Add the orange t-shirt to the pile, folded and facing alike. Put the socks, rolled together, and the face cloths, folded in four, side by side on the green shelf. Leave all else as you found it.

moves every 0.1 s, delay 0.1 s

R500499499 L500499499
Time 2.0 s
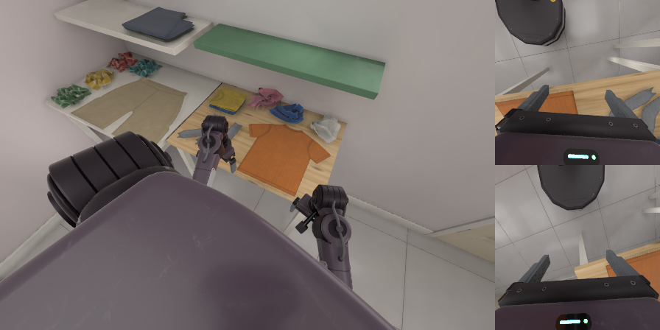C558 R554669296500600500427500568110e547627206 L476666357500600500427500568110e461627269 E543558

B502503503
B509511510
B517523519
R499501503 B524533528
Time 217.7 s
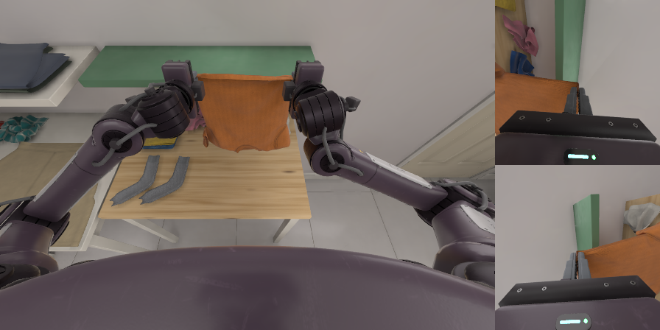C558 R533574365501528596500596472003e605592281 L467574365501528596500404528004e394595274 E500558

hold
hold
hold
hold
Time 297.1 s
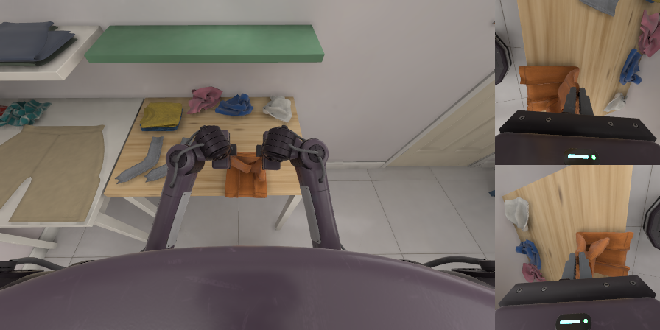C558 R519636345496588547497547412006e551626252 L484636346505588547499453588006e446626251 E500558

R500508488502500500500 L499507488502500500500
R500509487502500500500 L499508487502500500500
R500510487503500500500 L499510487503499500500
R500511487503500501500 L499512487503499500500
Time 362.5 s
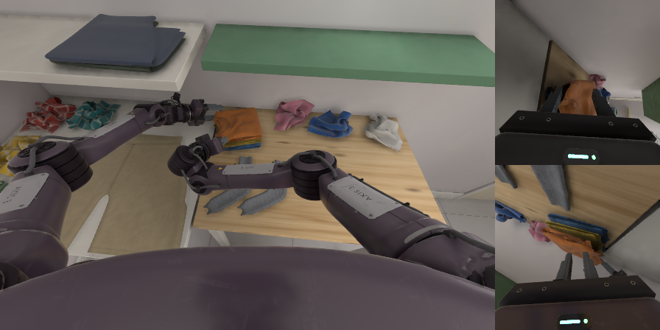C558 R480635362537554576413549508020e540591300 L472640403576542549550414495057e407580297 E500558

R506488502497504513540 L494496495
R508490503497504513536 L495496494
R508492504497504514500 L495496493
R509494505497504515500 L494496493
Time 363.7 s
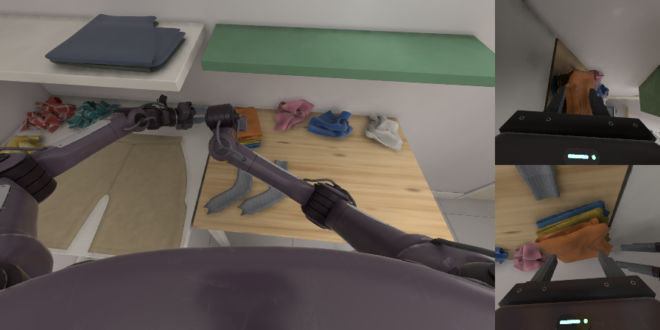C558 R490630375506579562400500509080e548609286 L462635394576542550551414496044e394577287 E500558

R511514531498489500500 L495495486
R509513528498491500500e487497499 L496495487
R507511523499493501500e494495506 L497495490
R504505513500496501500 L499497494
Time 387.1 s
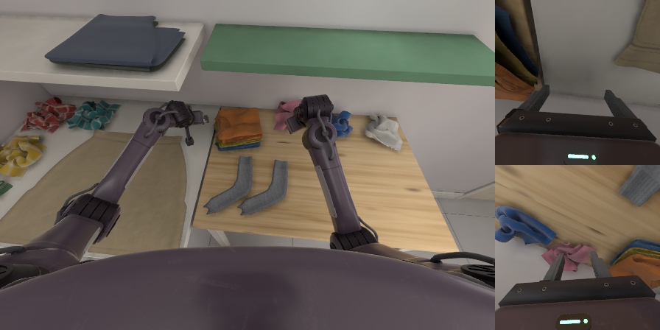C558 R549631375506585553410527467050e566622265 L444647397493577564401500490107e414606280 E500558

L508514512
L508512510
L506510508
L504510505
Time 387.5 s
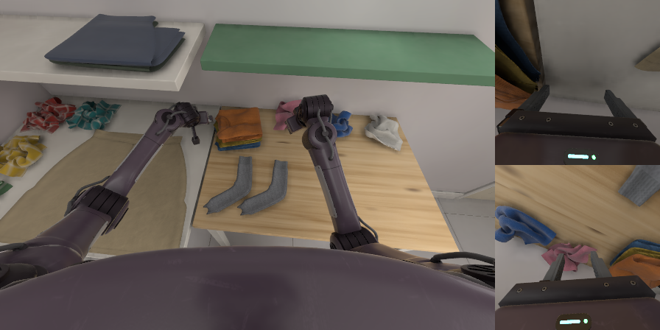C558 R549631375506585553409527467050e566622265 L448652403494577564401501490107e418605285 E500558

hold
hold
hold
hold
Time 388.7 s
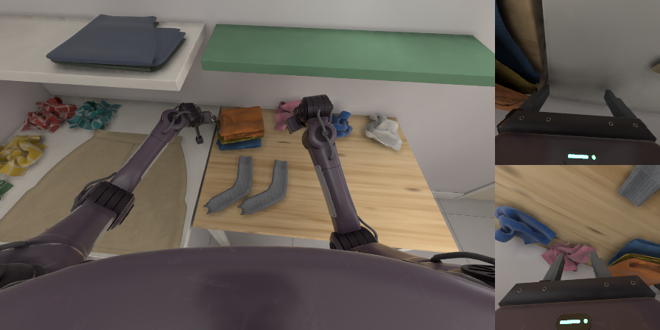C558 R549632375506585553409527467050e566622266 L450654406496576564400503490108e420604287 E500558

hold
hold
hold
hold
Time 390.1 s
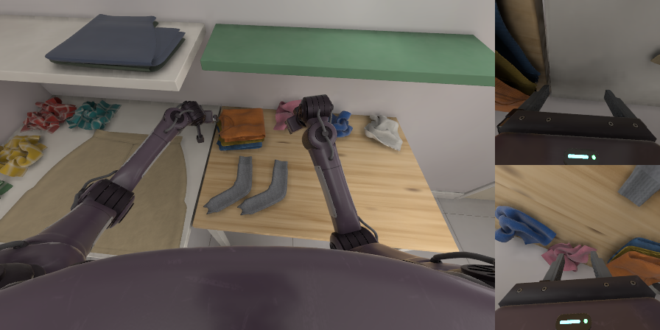C558 R549631375506585553409527467050e566622266 L451653406491576565400496492107e421603288 E500558

L506505498500502504500
L506506498500502504500
L506507497499502505500
L508508498
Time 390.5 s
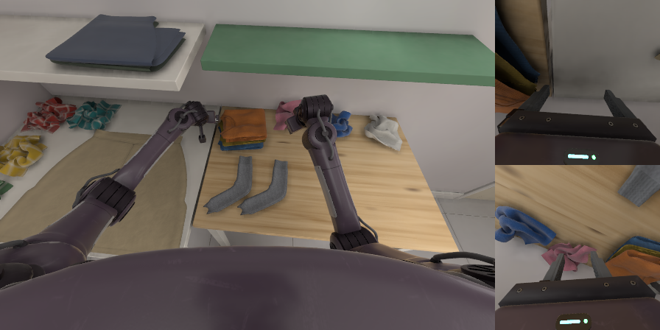C558 R550631375506585553410527467050e566622266 L453652406489575565401492493106e421603289 E500558

L500500500500500500500
hold
hold
hold
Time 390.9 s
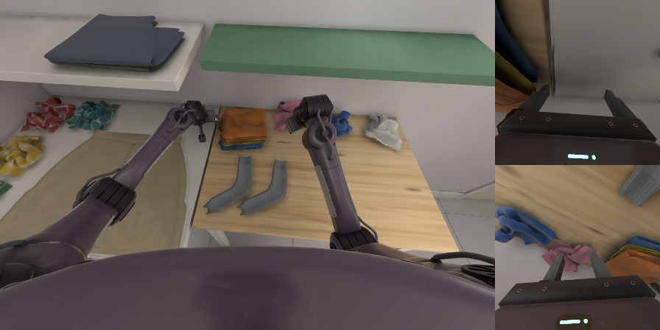C558 R549632375506585553409527467050e566622265 L453652406491575565400493493107e421603289 E500558

hold
hold
R499501497499498499484 L497497498500500500482
R498502496498495498500 L494493497500501500500
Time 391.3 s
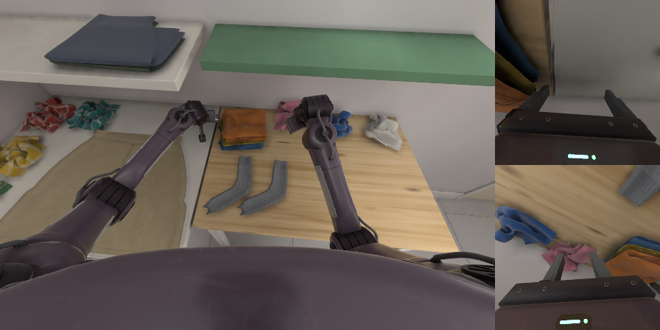C558 R549631375506585553410527467050e566622265 L453652406490575565400493493107e421603289 E500558

R497502494498494498500 L493488497500502499500
R497502493497493498500 L493486497501502498500
R497503493496492497500 L493486496501502498500
R497505493496492497500 L493486494500503498470
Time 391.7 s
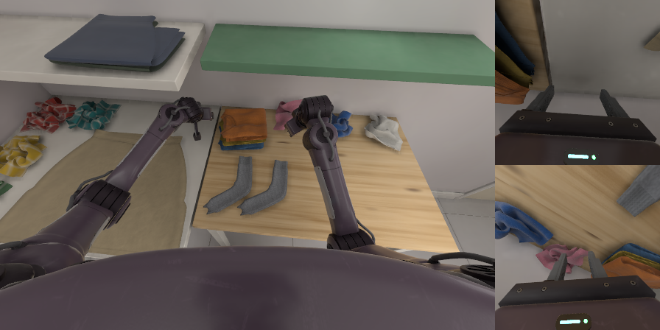C558 R548633373504587550414529457034e564622264 L450647405493575566400495496089e419603287 E500558

R497505492496491497500 L495487493500503497500
R496505491496490497500 L496487491501503497500
R496504491496490496500 L498488488502504498500
R496504491495490496500 L500489486502505499500
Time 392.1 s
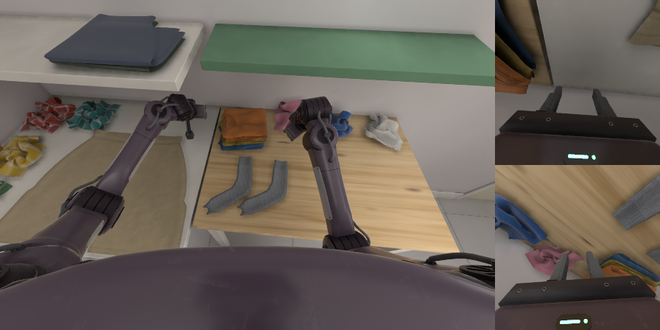C558 R546635369502590544423529443034e561623263 L448642402500574567400499501059e416604284 E500558

R496505491495489496500 L501490482502505500500
R495506491495489496500 L501490479503505500500
R495505490495489497500 L501490475503506500500
R496505490495489497500 L502490471503506499500e483502480
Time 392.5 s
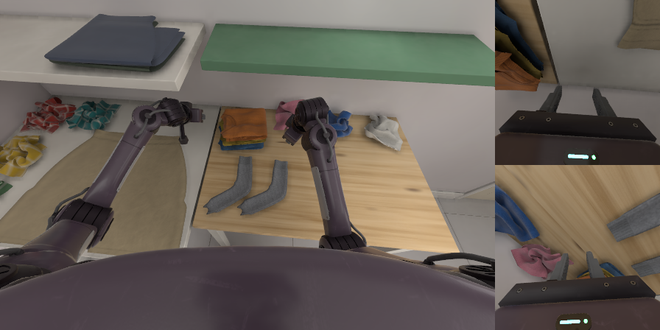C558 R544638366501593537436529429034e559623263 L448637394505572570400499509059e410606277 E500558

R496505491495489496500 L504491468503505499500e483501478
R496505491495489496500 L505493466502505500500
R496505491496490496500 L506494464502505500500
R497505491496490497500 L506494463502505500500
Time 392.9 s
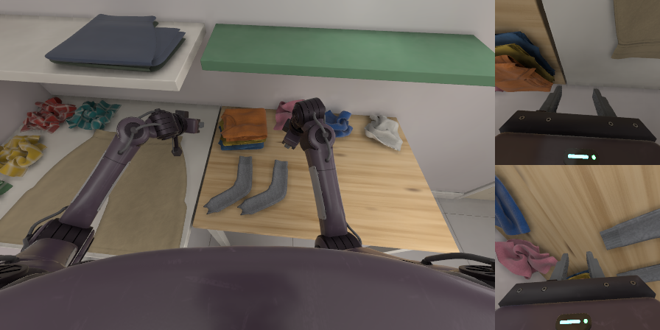C558 R542640362500595530450526417034e556623263 L450634380512569572401499517059e403607266 E500558

R497504492496491497500 L507495462502505500500
R497504493496491497500 L508496463502504499500
R497504493496492497500 L508497465502503499500
R497503494497493498500 L508498467502504500500
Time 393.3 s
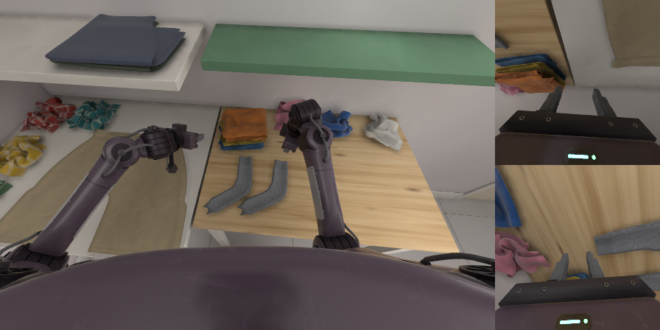C558 R541642359501597525464523410034e555623263 L452632364517566573403500523059e396606254 E500558

R498503495497494498500 L507499471e486489480
R499503495498495498500 L507499476501502500500e489490485
R500501497499497499500 L505500486501502500500
L502500495
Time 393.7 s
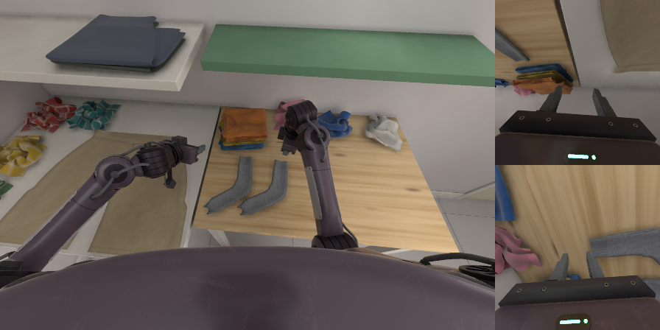C558 R540644357502598521472521406034e554623263 L455632353520565573404499527059e390602244 E500558

hold
hold
L501499499
hold
R500500498
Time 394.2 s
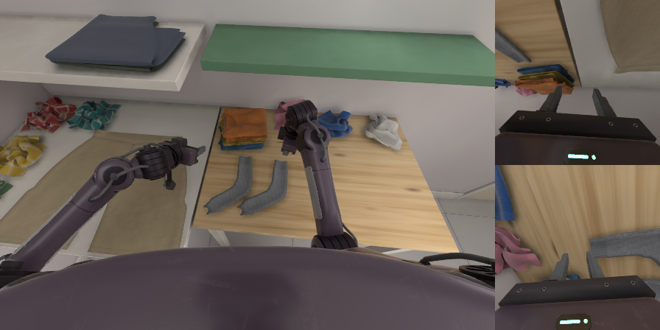C558 R540644357502598521473520406034e554623263 L455632352521565574404499528059e389601243 E500558

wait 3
R501500499
L500500499
Re502495500 Le501496499
Re503490499 Le502492498
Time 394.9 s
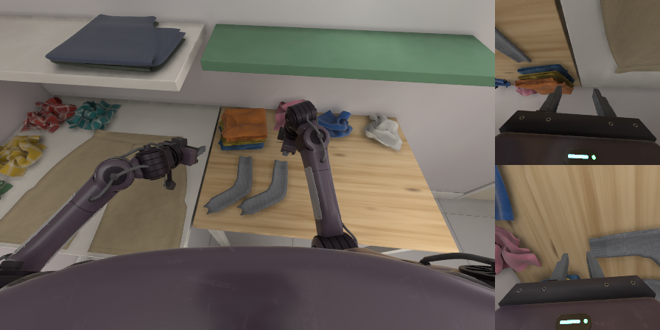C558 R539644357502598521472520406034e554623263 L455632352521565573404499528059e389601243 E500558

R501500499e503488498 Le502490498
R501501499e503487498 Le502489498
Re503485498 L501500499e502487498
Re503483497 Le503486498
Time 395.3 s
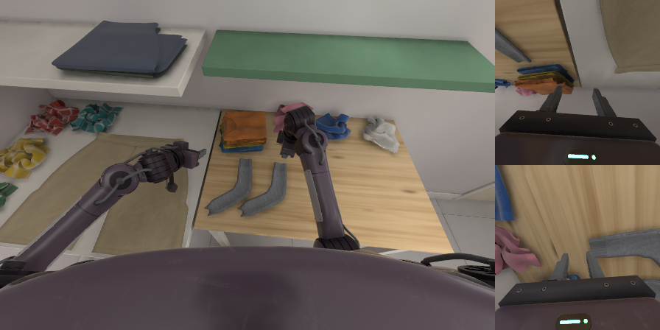C558 R539649357502598521473520406034e556624262 L455637352520565573404499528059e389602242 E500558

Re504482497 Le504485498
Re505481497 Le504485498
Re504481498 Le504485499
Re503481499 Le505486499
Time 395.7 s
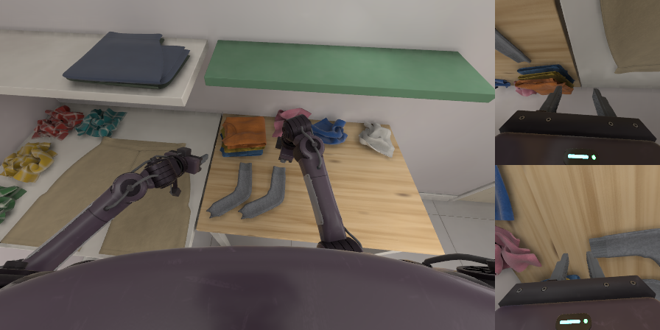C558 R539658357502598521472520406034e557624260 L455646352521565573404499528059e390603240 E500558

Re504481499 Le505486499
Re504480499 Le505486500
Re504480500 Le506486500
Re503480500 Le506486500
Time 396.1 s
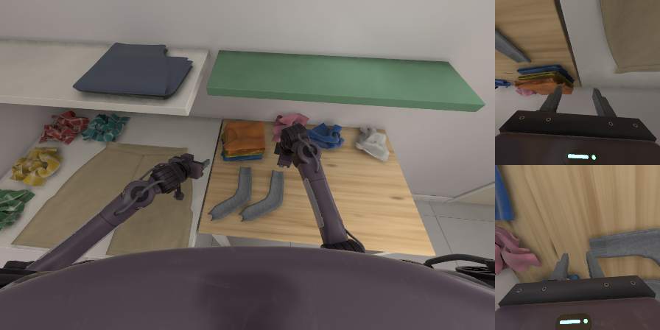C558 R539666357502598521472520406034e559624259 L455654352521565573404499528059e392605239 E500558

Re503480500 Le506486501
R500499499e502483501 L501499499e505489501
Re502487502 Le505492501
R501499499e501490502 L501498499e504494501
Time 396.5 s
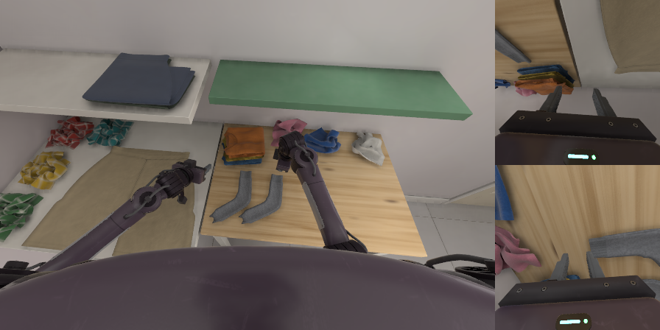C558 R539675357502598521472520406034e560625258 L455663352521565574404499528059e394607239 E500558

R501498499e500493502 Le503495501
Re500496501
hold
hold
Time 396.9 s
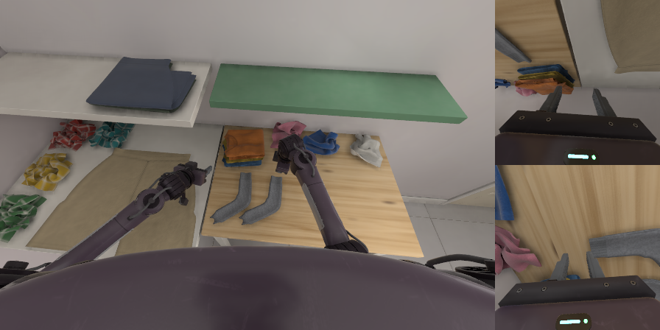C558 R539678357502598521472520406034e561625258 L455666352521565574404499528059e395608239 E500558

R499500496498499500500
R498501494495497500500
R497503492494497500500
R496506491493497501500
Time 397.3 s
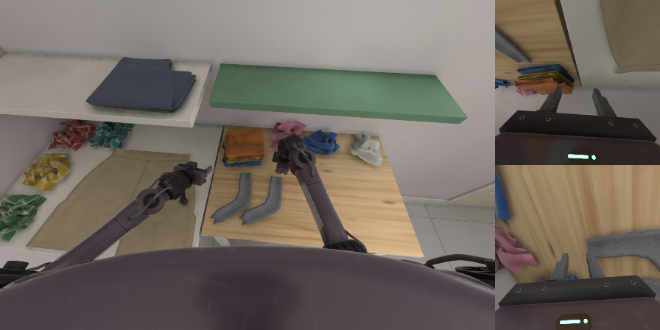C558 R539678356502599517474517405034e560624259 L455666352521565574404499528059e395608239 E500558

R496509490492496501500
R496511490491495500500
R497513491491496500500
R497514492492496501500
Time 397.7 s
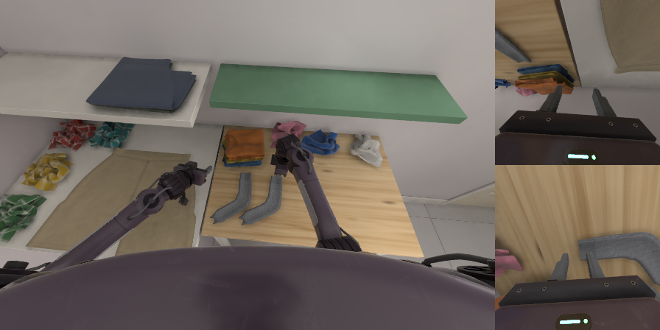C558 R537682352501600505480505402034e556624261 L455666352520565574404499528059e395608239 E500558

R498514493493497501500
R499513493494499501500
R500507496
hold
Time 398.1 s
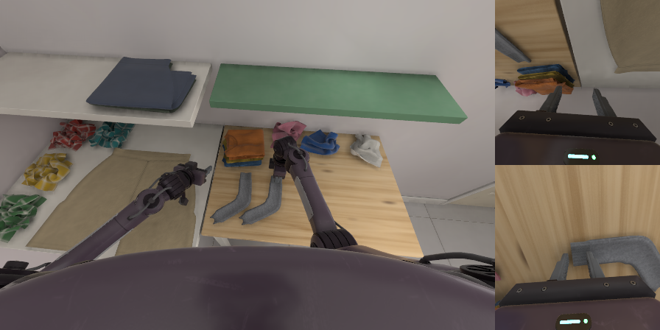C558 R536689349499600494484494401034e554622265 L455666352520565574404499528059e395608239 E500558

hold
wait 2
R501500499
R501501499
R501502499
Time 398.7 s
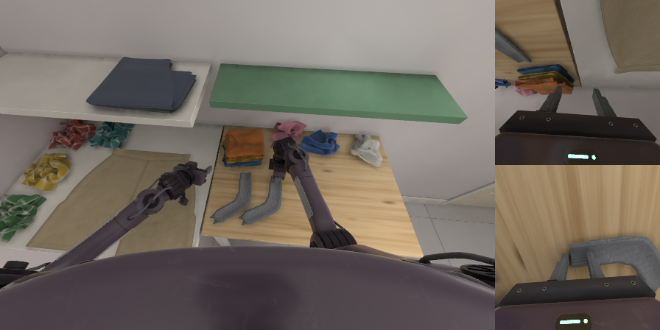C558 R535690349499600493484493402034e554622265 L455666352520565574404499528059e395608239 E500558

hold
hold
R500500499
R500501499
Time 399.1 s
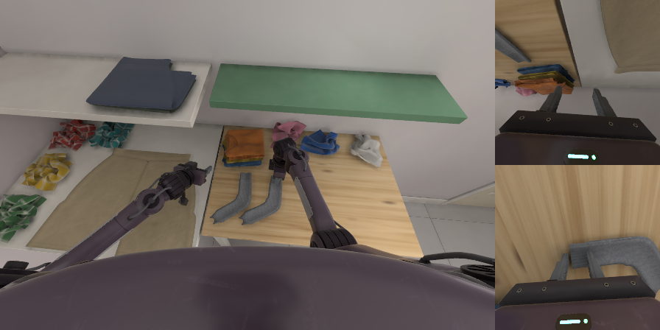C558 R535690349499600493484493402034e554622265 L455666352520565574404499528059e395608239 E500558

R501500499
hold
hold
R501500499500500500495
R501501499
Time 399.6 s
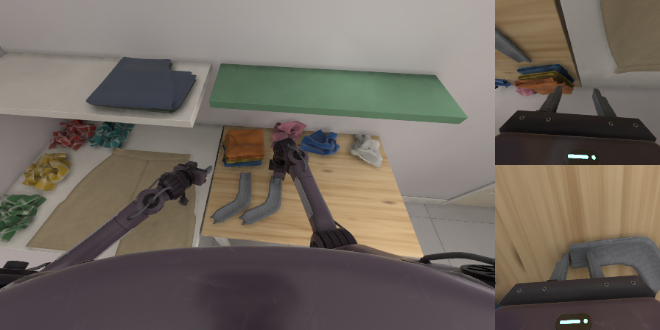C558 R535691349499600493484493402034e554622265 L455666352521565574404499528059e395608239 E500558

R500502499
R500503498
R501502498
R501503498
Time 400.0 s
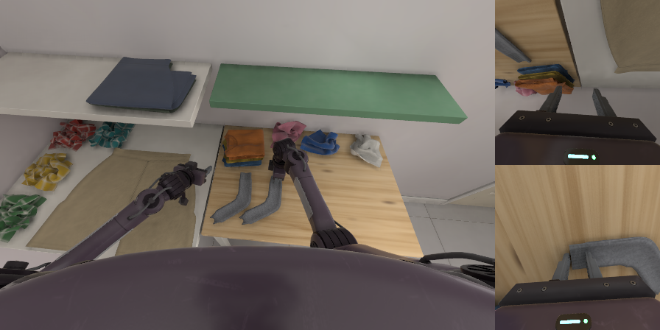C558 R535692349499600494484494402029e554622266 L455666352521565574404499528059e395608239 E500558

R501503498499499500494
hold
R501503498499500500495
hold
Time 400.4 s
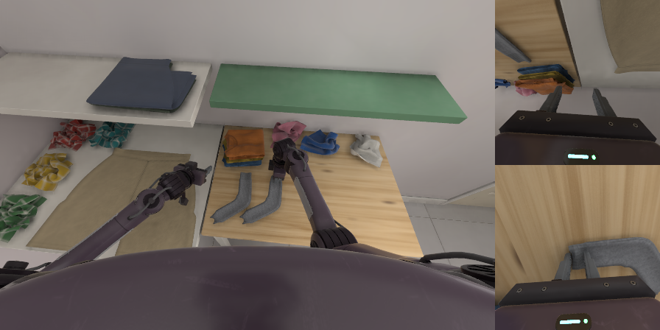C558 R535692350499600493485493401019e554622266 L455666352521565574404499528059e395608239 E500558

R501502497500500500495
hold
R501502498500500500496
hold
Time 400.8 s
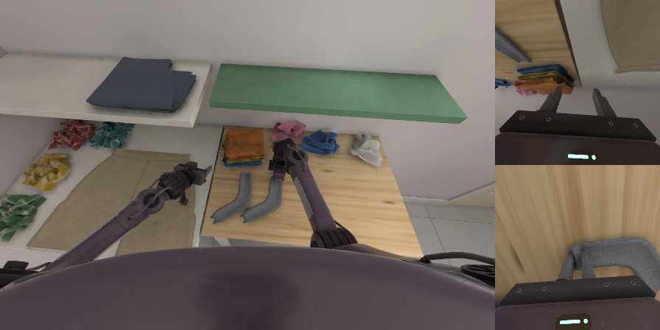C558 R535692349499600493484493401011e554622266 L455666352521565574404499528059e395608239 E500558

R501503498500500500497
hold
R501502499500500500504
hold
hold
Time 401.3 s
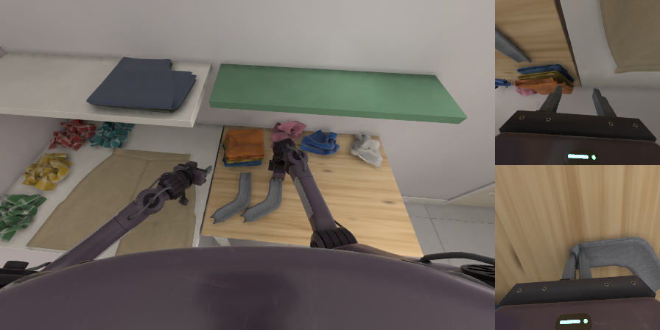C558 R535691349500600493484493401006e554622266 L455666352521565574404499528059e395608239 E500558

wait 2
R501503498
R501503498500500500497
hold
R501502498
hold
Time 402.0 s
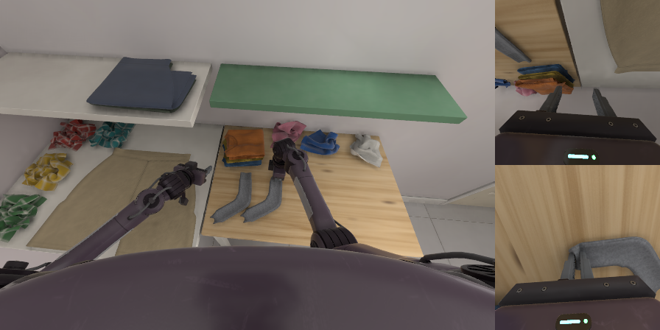C558 R535692349500600493484493401009e554622266 L455666352521565574404499528059e395608239 E500558

hold
R501503498
hold
R501502498
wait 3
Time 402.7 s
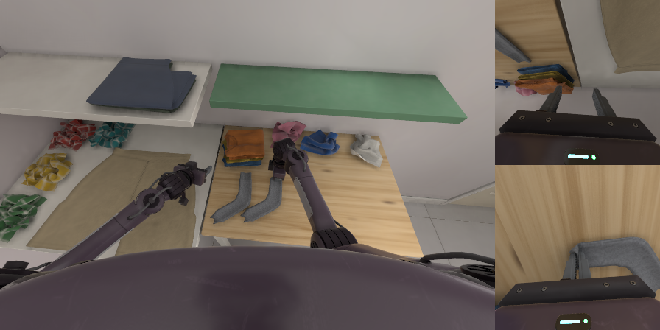C558 R535691349500600493484493401004e554622266 L455666352521565574404499528059e395608239 E500558

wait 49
R501499499
Re503498506
hold
Re506496510
R500500499e507494513
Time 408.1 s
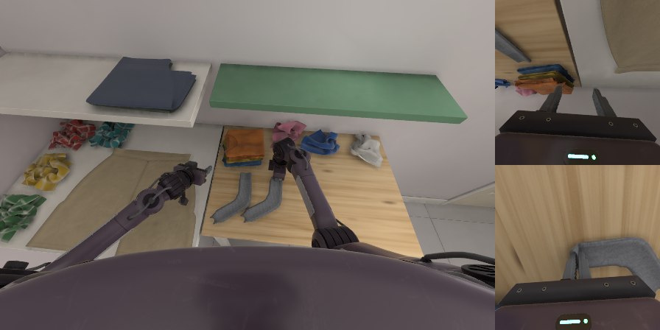C558 R535691349500600493484493401004e555622266 L455666352520565574404499528059e395608239 E500558

Re507494513
Re507494513
Re508493514
Re508492515
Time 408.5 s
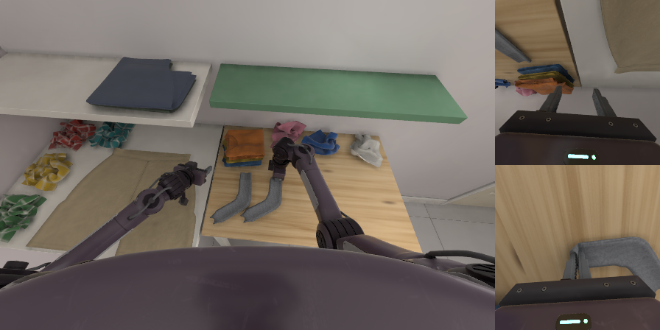C558 R535691349500600493484493401004e558620271 L455666352521565574404499528059e395608239 E500558

Re509491516
Re510491517
Re511489517
Re511488517
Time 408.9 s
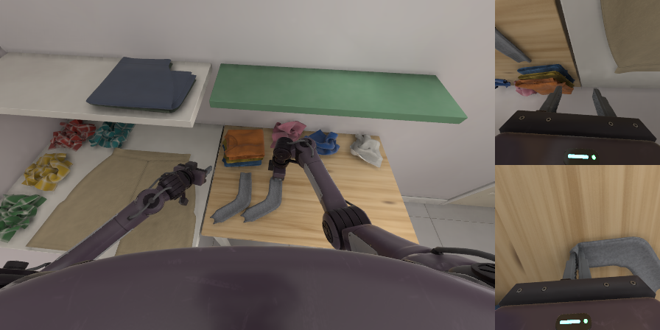C558 R535691349500600493485493401004e562617277 L455666352521565574404499528059e395608239 E500558

Re511487517
Re511487517
Re511487516
Re510486515
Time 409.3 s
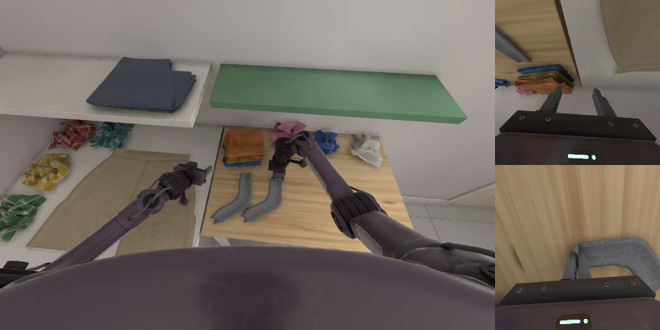C558 R535691349500600493484493401004e567612284 L455666352521565574404499528059e395608239 E500558

Re509485515
Re508485514
Re507486513
Re505485513
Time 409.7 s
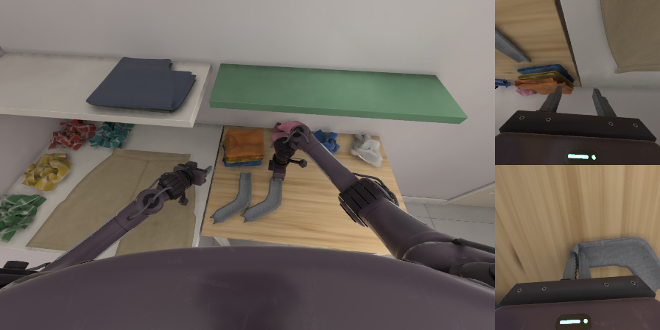C558 R535691349500600493484493401004e572606289 L455666352520565574404499528059e395608239 E500558

Re505485513
Re504484513
Re502484512
Re501484512
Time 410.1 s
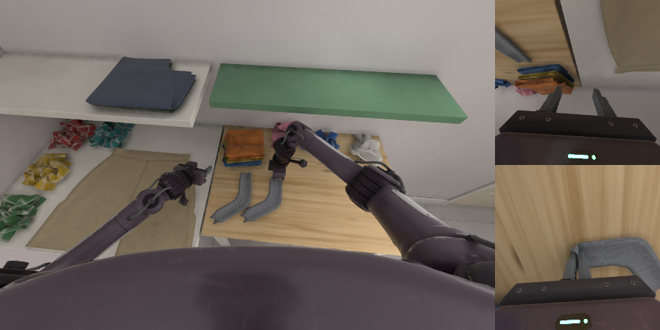C558 R535691349500600493484493401004e575600295 L455666352520565574404499528059e395608239 E500558

Re501484512
R500497497501500500500e504487509
R500491494503500500500e511493501
R499485492504500500500e517497495
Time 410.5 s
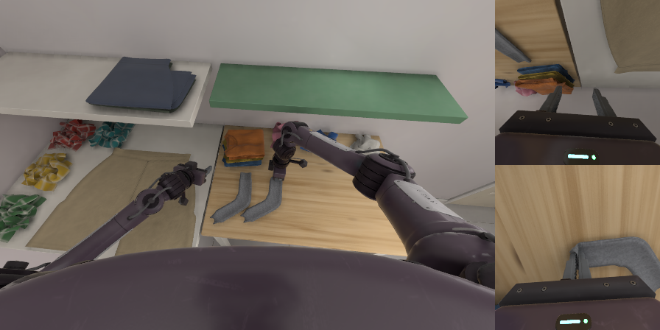C558 R535690348500600494484494401004e577593299 L455666352520565573404499528059e395607239 E500558

R500480490506500500500e520497494 L501499498
R499476489507500500500e522497493
R498473488507500500500
R498471487508500499500
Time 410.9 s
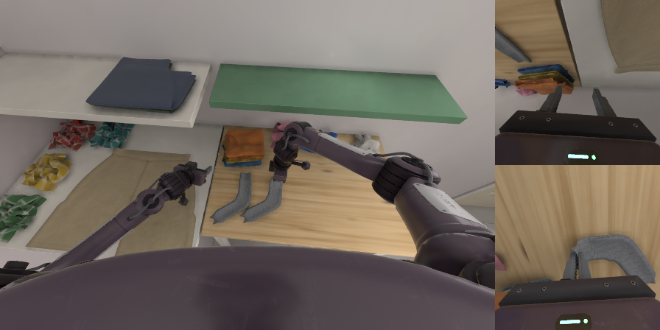C558 R535681344500600504484504401004e587592296 L455666352521565574404499528059e395607239 E500558

R498469487509500499500e518490495
R497467485509500499500e517488497
R496466485509500499500
R495465485510499499500
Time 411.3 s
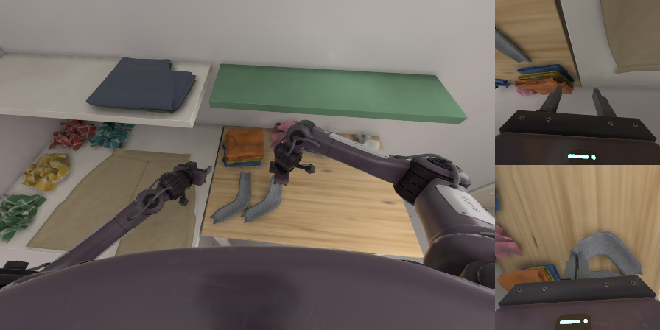C558 R533667339502598517484517403004e596588293 L455666352521565574404499528059e395607239 E500558

R493464485510499499500
R491464485510499498500e501476513
R490465486510500498500e496458524
R490467487510499498500e490449527
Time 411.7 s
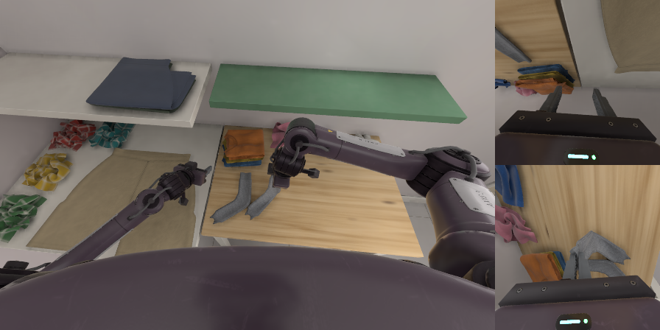C558 R530652333503594533486533407004e599582294 L455666352520565574404499528059e395608239 E500558

R488469488509498498500e482447527
R487470490509497498500e473445524
R486472491508497497500e466447523
R485474493508497497500e459451517
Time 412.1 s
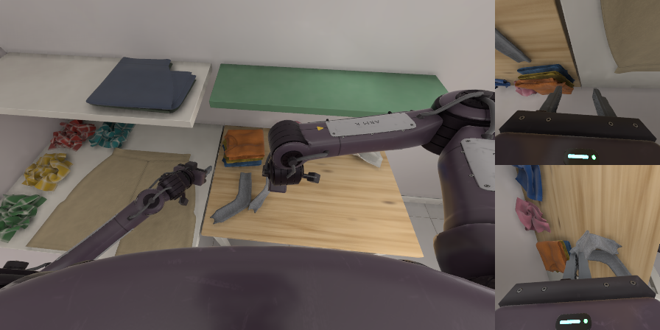C558 R524638328504588547491547412004e592559306 L455666352520565574404499528059e395608239 E500558

R484476494507497497500e459457511
R485479495506497497500e463464506
R487483496505498498500e466469501
R491488497504499499500e475477499
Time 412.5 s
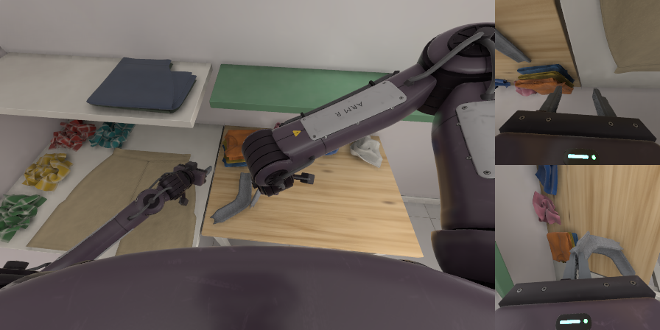C558 R518629326506583556497556417004e575539311 L455666352521565574404499528059e395608239 E500558

R496493498
hold
hold
hold
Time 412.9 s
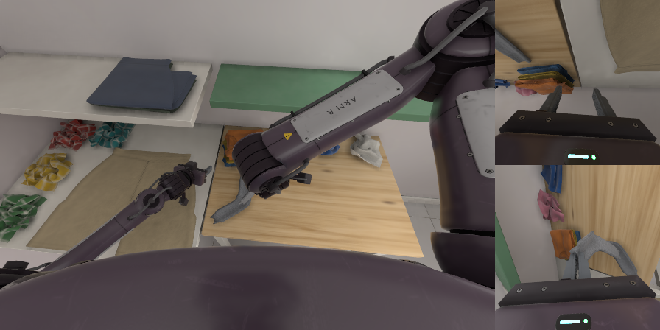C558 R516626326506581558498558419004e568533311 L455666352521565574404499528059e395608239 E500558

hold
hold
hold
hold
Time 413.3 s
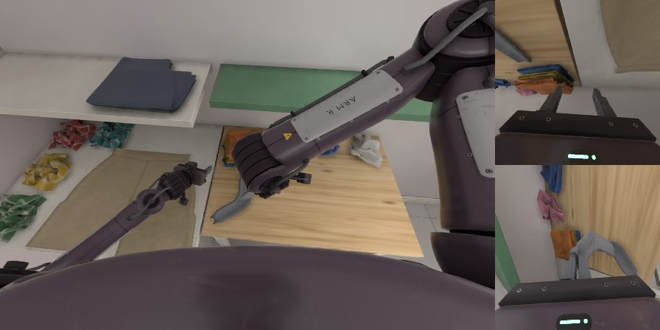C558 R516626326506581558498558419004e568533311 L455666352521565574404499528059e395608239 E500558

hold
hold
hold
hold
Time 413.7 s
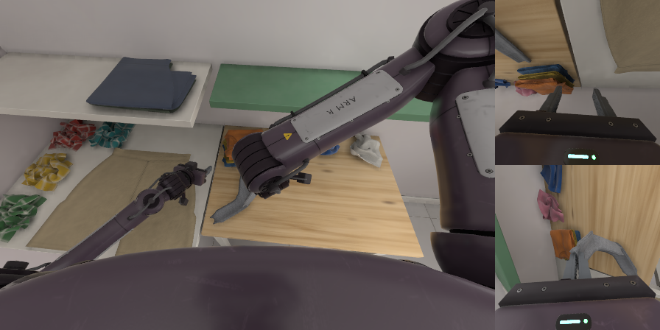C558 R516626326506581558498558419004e568533311 L455666352520565574404499528059e395608239 E500558

hold
hold
hold
hold
